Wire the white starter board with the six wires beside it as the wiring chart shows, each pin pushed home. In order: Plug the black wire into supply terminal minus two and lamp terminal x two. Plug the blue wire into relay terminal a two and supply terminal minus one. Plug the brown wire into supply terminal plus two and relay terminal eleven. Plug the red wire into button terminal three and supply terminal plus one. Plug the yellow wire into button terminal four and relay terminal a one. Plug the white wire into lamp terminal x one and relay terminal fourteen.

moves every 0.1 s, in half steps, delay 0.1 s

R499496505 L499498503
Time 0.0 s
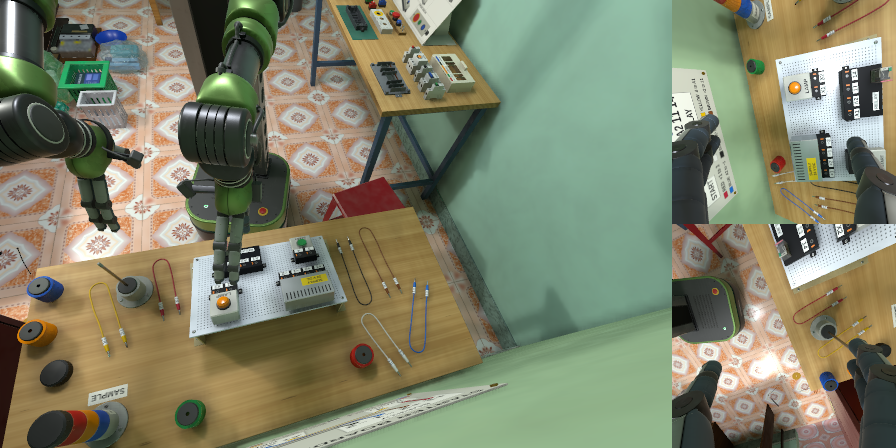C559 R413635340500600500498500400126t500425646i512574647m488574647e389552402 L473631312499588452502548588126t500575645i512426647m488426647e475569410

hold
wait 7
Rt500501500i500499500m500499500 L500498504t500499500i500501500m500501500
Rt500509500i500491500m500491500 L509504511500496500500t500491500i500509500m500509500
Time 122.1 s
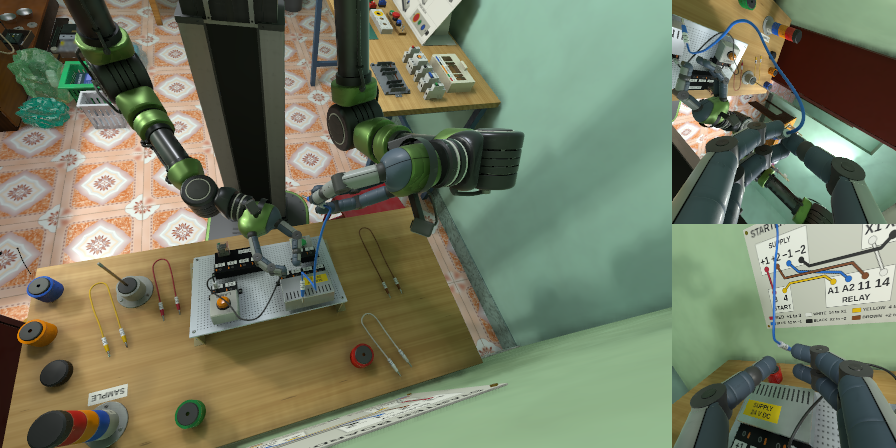C559 R496647312558508419419509443016t500483645i512516647m488516646e394624412 L507585311413548490459418459000t500507645i512492646m488500643e526619387

hold
hold
hold
hold
R509500488498502504500
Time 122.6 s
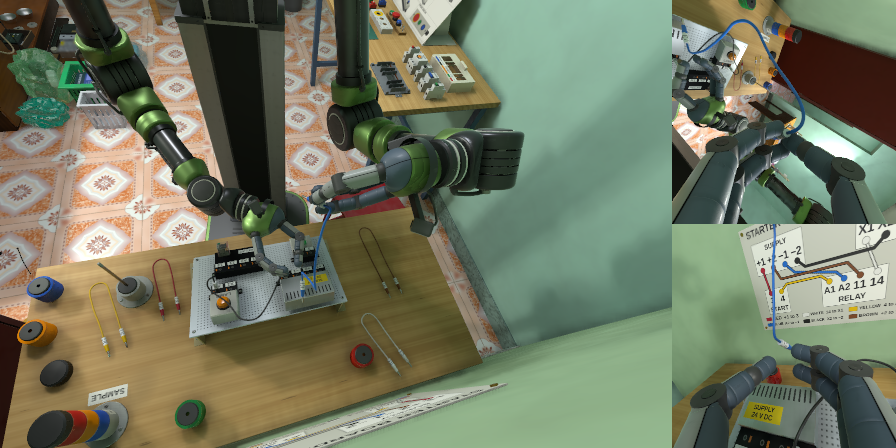C559 R496648312556507417417510445016t500483645i512516647m488516646e395624411 L507585311413548490459418459000t500507645i512492646m488500643e526619387

R518504476497502506500
R525504467495502507500
R521504469497502506500
R514504480
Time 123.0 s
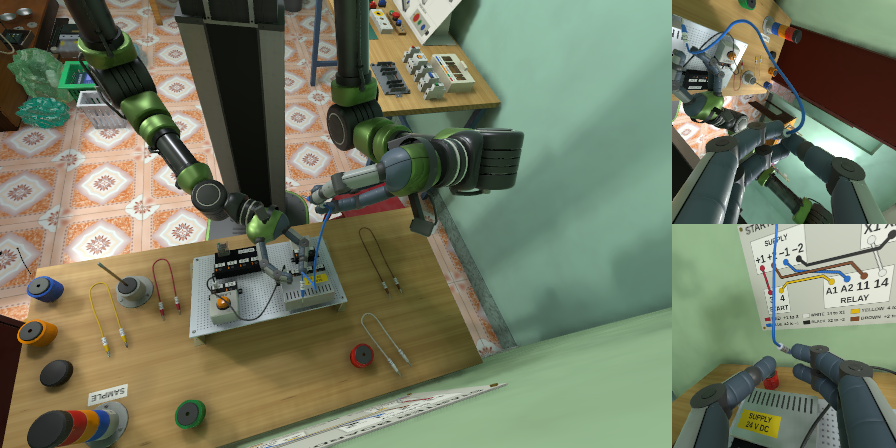C559 R499649308555507417416507446016t500483645i512516647m488516646e397624408 L507585311413548490459418459000t500507645i512492646m488500643e526619387

hold
hold
hold
hold
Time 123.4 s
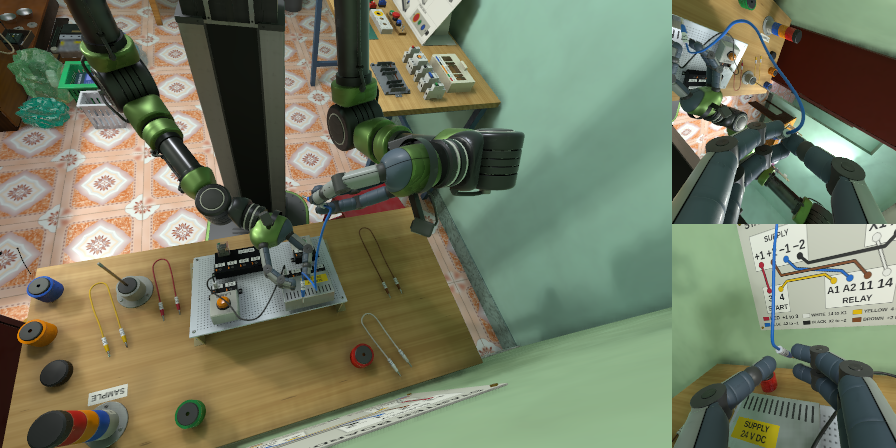C559 R501649306554507416416505446016t500483645i512516647m488516646e399625406 L507585311413548490459418459000t500507645i512492646m488500643e526619387

hold
R501498497
R503498494
R506498490
R507498489 Lt500489495i500521488
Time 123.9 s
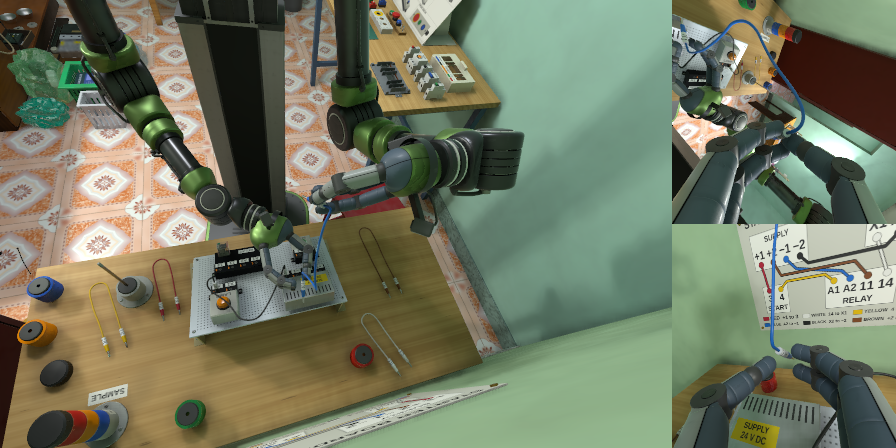C559 R501649306554507416416505446016t500483645i512516647m488516646e400625405 L507585311413548490459418459000t500507645i512492646m488500643e526619387

R507498492
R504498495498498501500
hold
R500498500
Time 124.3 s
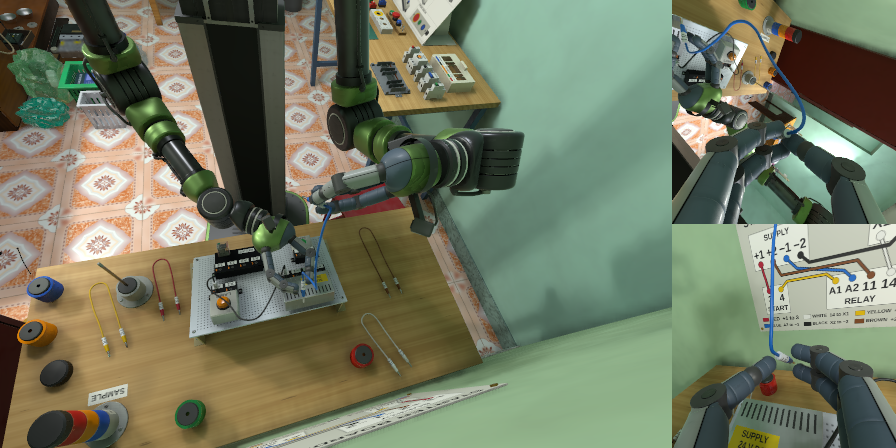C559 R502649304554507416416505446016t500483645i512516647m488516646e401625404 L507585311413548490459418459000t500507645i512492646m488500643e526619387

R498498501500500500500
Rt500503500i500496500m500496500
R498498501t500504500i500495500m500495500
Ri500495500
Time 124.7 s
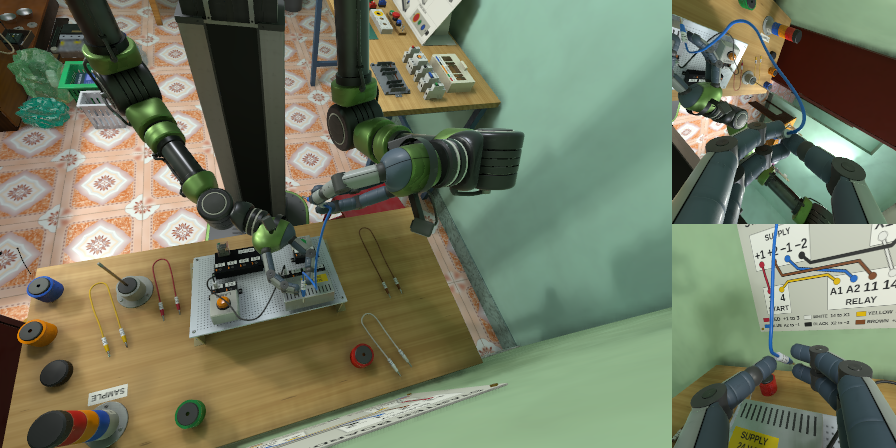C559 R502649304555507416416505446013t500484645i512514647m488514647e401625403 L507585311413548490459418459000t500507645i512492646m488500643e526619387

Rt500504500i500495500m500495500
Rt500504500i500495500m500495500
Rt500504500i500495500m500495500
Rt500504500i500495500m500495500
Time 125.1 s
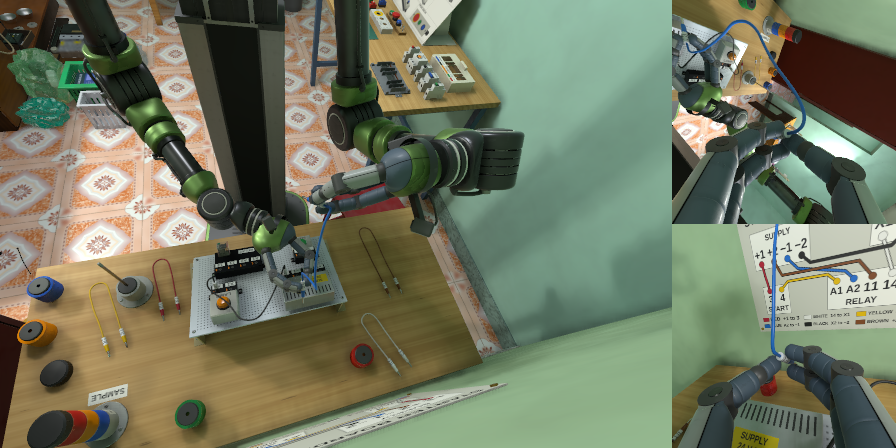C559 R502649304555507416416505446003t500489645i512509647m488509647e401625403 L507585311413548490459418459000t500507645i512492646m488500643e526619387

Rt500503499i500496498m500498499
Rt500509495i500491495m500494496
Rt500516491i500486492m500489494
Rt500516491i500485492m500489494
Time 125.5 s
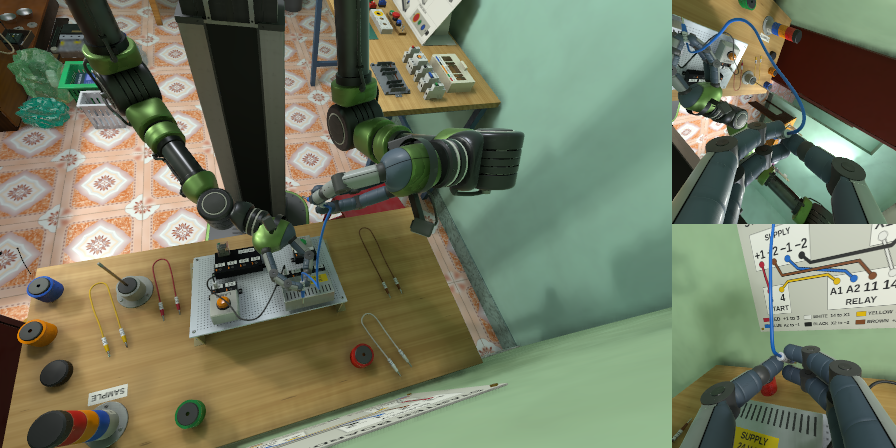C559 R502649304555507416416505446000t500492644i512509647m488503645e401625403 L507585311413548490459418459000t500507645i512492646m488500643e526619387

Rt500514493i500483492m500492496
hold
Rt500512494
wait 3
R496500505502500499500
R494500506
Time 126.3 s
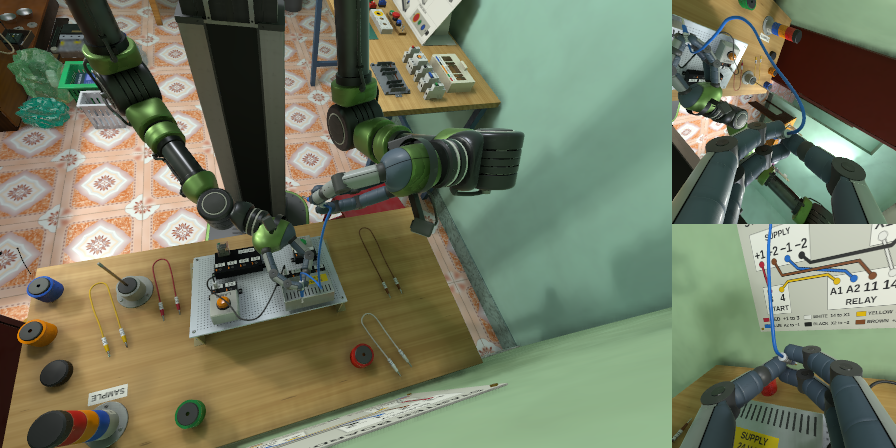C559 R502649304555507416416505446000t500493643i512509647m488500643e401625403 L507585311413548490459418459000t500507645i512492646m488500643e526619387

R491500508503500501500
R487500510503500501500
R484502512504500500500
R483504515506500499500
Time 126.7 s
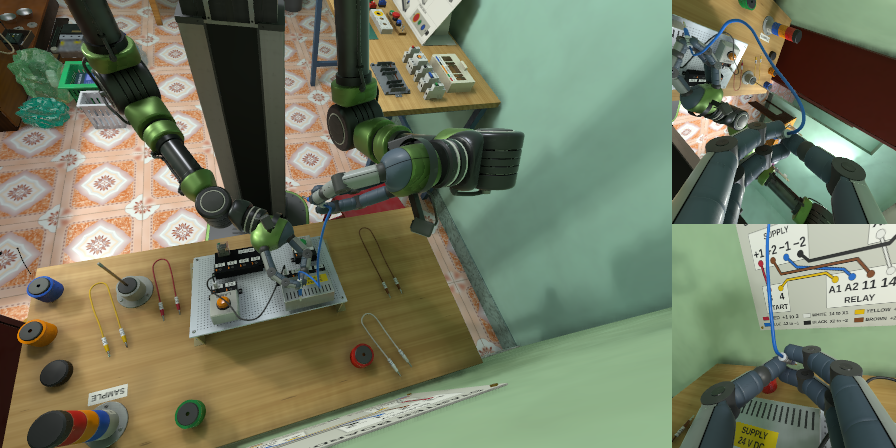C559 R501649305555508417416505446000t500493643i512509647m488500643e400625404 L507585311413548490459418459000t500507645i512492646m488500643e526619387

R481502516506500499500
R478502518506498499500t500512495i500482491
R474504520506498499500
R472504523509498499500
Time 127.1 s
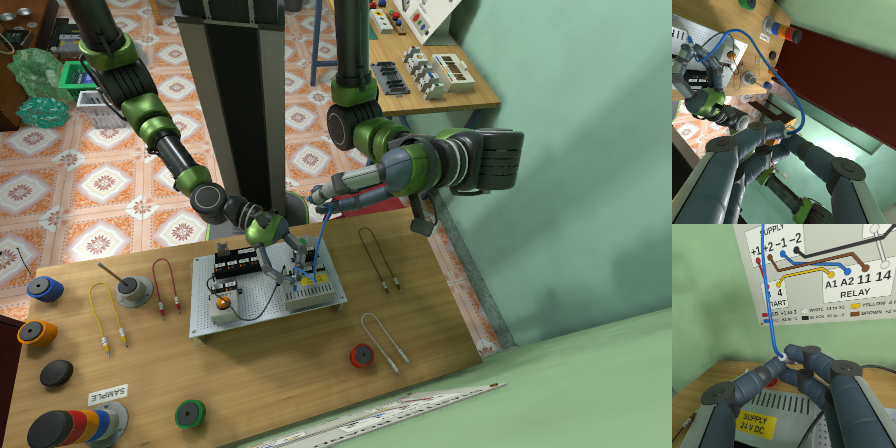C559 R498650307555511417417508446000t500493643i512509647m488500643e398624407 L507585311413548490459418459000t500507645i512492646m488500643e526619387

R470504524509500499500
R468506525511500498500
R468506525511500498500 L497500502
R467506526511500498500 L495508503503496501500
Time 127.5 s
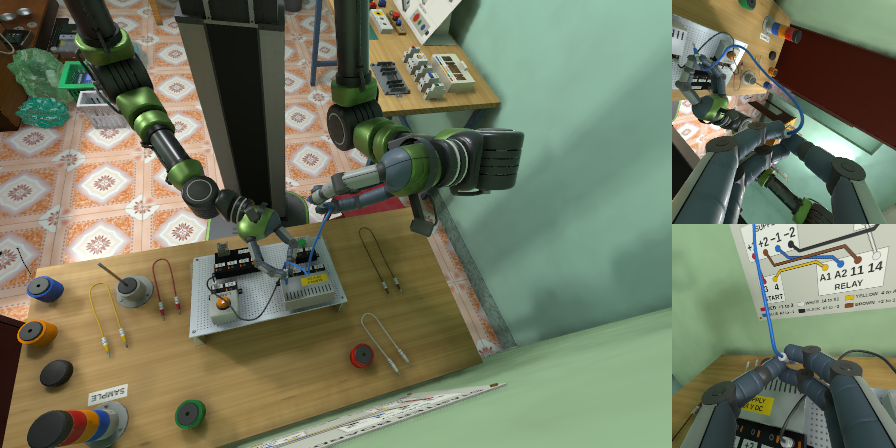C559 R493651311555515418417512446000t500493644i512509647m488500643e395624411 L507585311413548490459418459000t500507645i512492646m488500643e526619387

R467504526510498501500 L491520505504490502500
R467506526512498500500 L482546506508480507500
R468504528512498500500 L474574506510472508500
R468506528511500498500 L462602506509468511500
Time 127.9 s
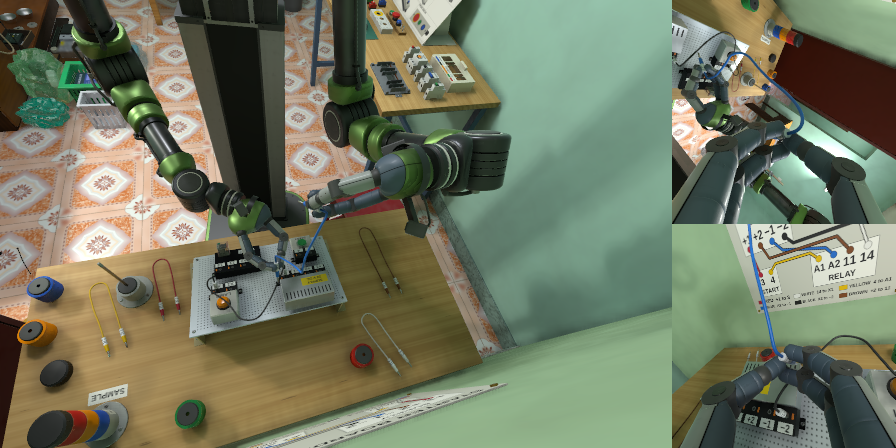C559 R488652315556521420417515446000t500493644i512509647m488500643e391623416 L505590311413547486464419454000t500508645i512492646m488500643e524620390

R468506528511500498500 L455618503507466512500
R467506526510500501500 L449624493507464512500
R468506525512500500500 L448622482512462512500
R468506525512500500500 L452610473515462514500
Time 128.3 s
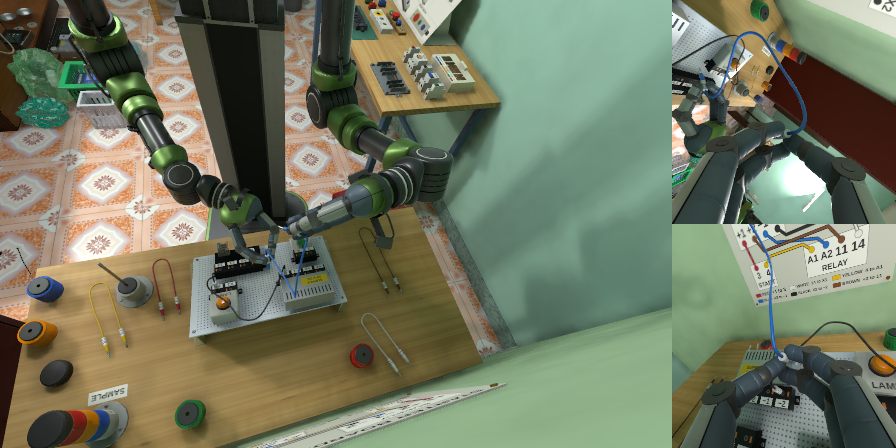C559 R483654319556526421417519447000t500493644i512509647m488500643e388622421 L498609310414542471480419444000t500508645i512492646m488500643e514624408

R469506527512500500500i500481490 L457600470519462517500
R469506527512500500500 L462600483522464517500
R469506527510500501500 L463608501523466516500
R470506529512500500500 L465618527522474510500
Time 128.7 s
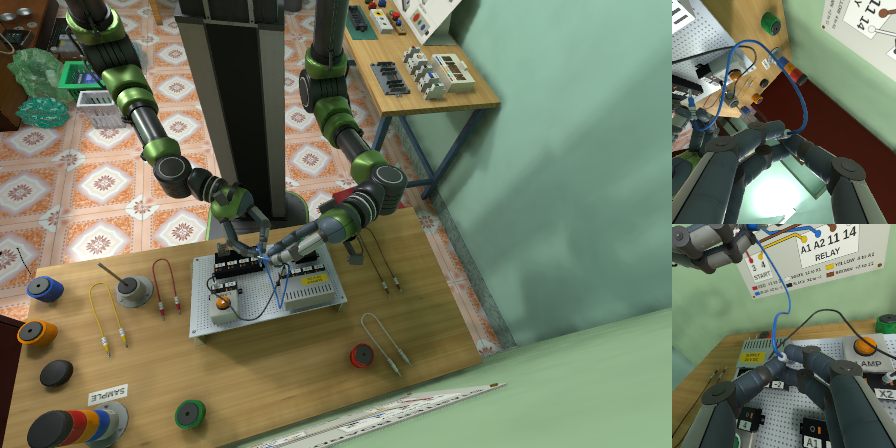C559 R478655324556531423417522448000t500493644i512509646m488500643e386621426 L491626305418538458500425434000t500508645i512492646m488500643e508624420

R470506529512500500500 L467620547518480503500
R469506527512500500500 L467618563517488497500
R471506526510500501500 L471614573514492492500
R473506525510500501500 L471610582512496488500
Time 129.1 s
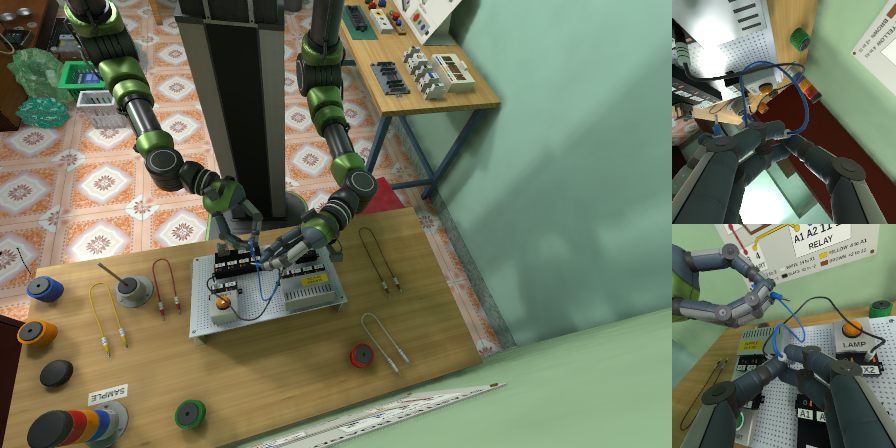C559 R473656328556536426417526450000t500493644i512509646m488500643e384619431 L486646312422541453509433426000t500508645i512492646m488500643e505623432

R475508524510500501500 L472606588508498486500
R477508520510500501500 L471600593507500484500
R479510519510500501500 L471596598505502481500
R481514516507500500500 L472590602503506477500
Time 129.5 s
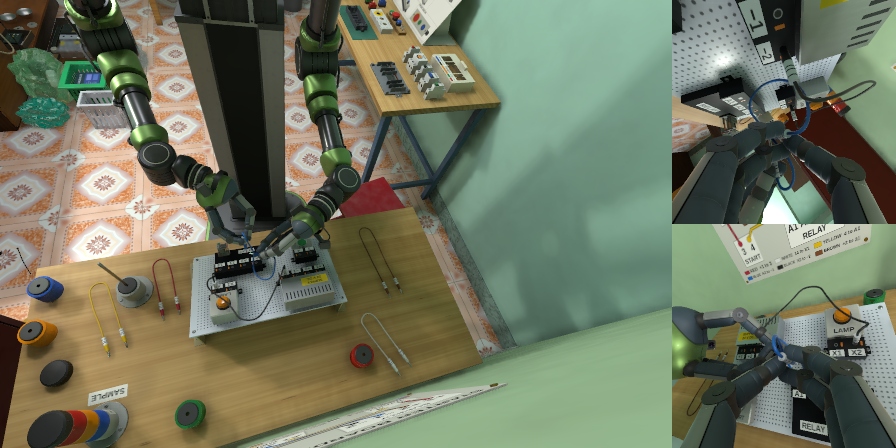C559 R469658332556541428417528451000t500493644i512509646m488500643e383618436 L481663327426549454505436423000t500508645i512492646m488500643e503620444

R484516512507500500500 L472584607500510472500
R488518507 L471576609495514468500
R491520505505500501500t500511495i500480490 L473568608492516466500
R494520501 L477554595488520463500
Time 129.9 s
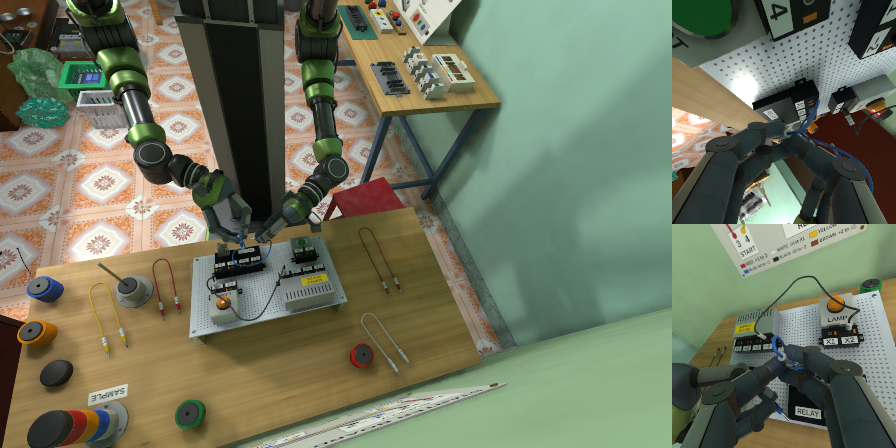C559 R467660334556543430417529452000t500493644i512509646m488500643e383617438 L477677344432560458491436424000t500508645i512492646m488500643e502616455

R497518499 L481538578482522462500
R498516497 L487520556481522463500
R500514496 L491508540477522465500
R501514497 L493498523476522467500
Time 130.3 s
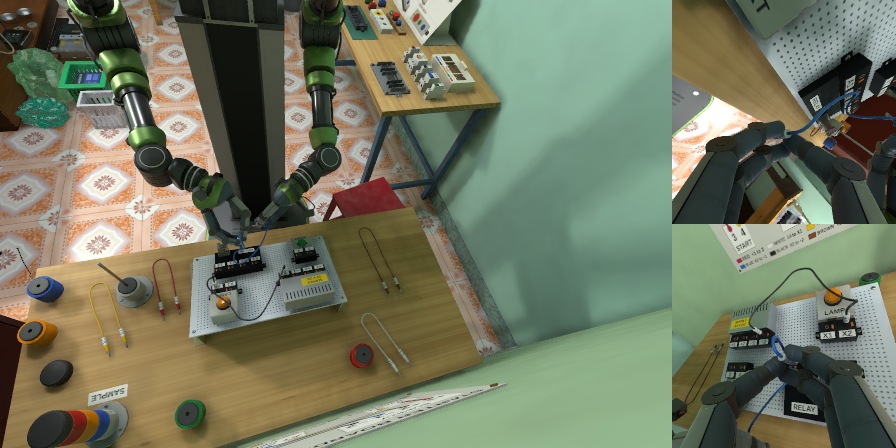C559 R466663334556545430417530453000t500493644i512508646m488500643e384617438 L474684357441570459468433433000t500508645i512492646m488500643e504611463

R501512497502500499500 L494492513476522470500
L494488506479518475500
R499508498 L497488502483516480500
L497490499487512486500
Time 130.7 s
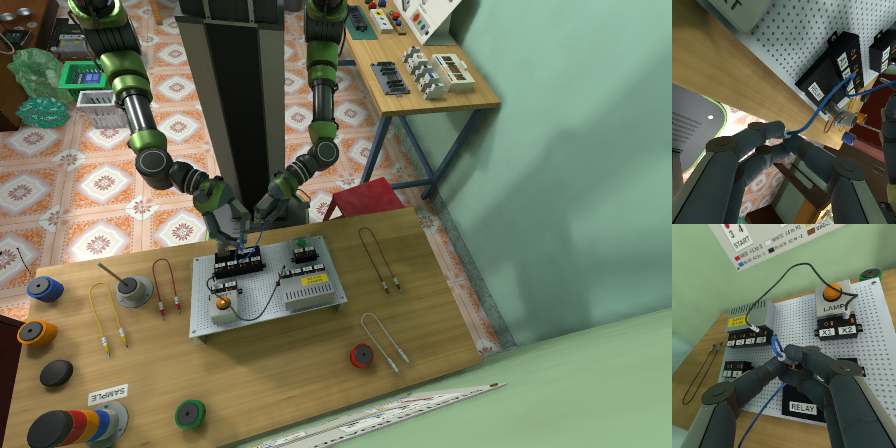C559 R466665333556545430417530453000t500493644i512508646m488500643e384618437 L474683359448573455450432447000t500508645i512492646m488500643e506609467

R499504498 L497494499492508491500
hold
L500498500
L500498500499500498500
